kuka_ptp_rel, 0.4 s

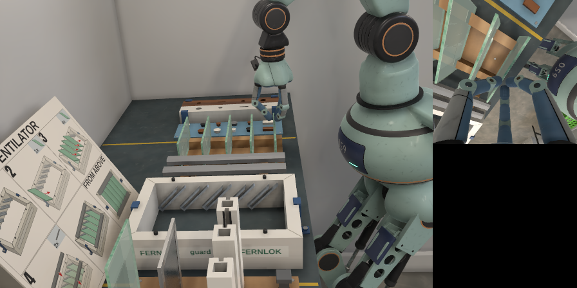R joints 2 0 143 0 30 -164, 260 -8 117, -1 0 -100, -95 30 1, 7, tips 0 -14 144, 9 5 143, -9 5 143. Torso joints 265. Base. Camera 617 1056 586, -17 -89 -43, -97 22 -8

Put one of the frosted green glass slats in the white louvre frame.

PTP_REL {A1 -0.01, A2 3.31, A3 0.85, A4 0.05, A5 -4.16, A6 -0.05}
GRIP(10.4)
SET_thumb({thumb_x 0.0, thumb_y 5.7, thumb_z -0.3})
SET_index({index_x -4.6, index_y -3.1, index_z 0.4})
SET_middle({middle_x 4.6, middle_y -3.1, middle_z 0.4})
